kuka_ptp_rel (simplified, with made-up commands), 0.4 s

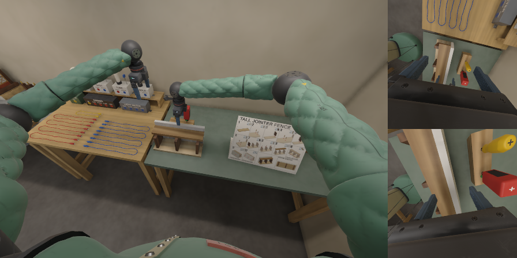R joints 84 11 -104 80 85 -73 -12, 811 140 229, 1 0 -100, 99 -13 1, 78. L joints 69 50 -64 97 -103 101 125, 828 335 411, 0 0 -100, 99 -12 0, 110. Torso joints 910. Base. Camera 149 12 868, 67 4 -74, 7 -100 0

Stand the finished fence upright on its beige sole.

R: PTP_REL {A1 4.90, A2 6.63, A3 2.26, A4 6.96, A5 3.24, A6 -3.96, A7 -0.88}
R: GRIP(109.7)
L: PTP_REL {A1 -0.09, A2 0.07, A3 -0.01, A4 0.01, A5 -0.02, A6 -0.11, A7 -0.05}
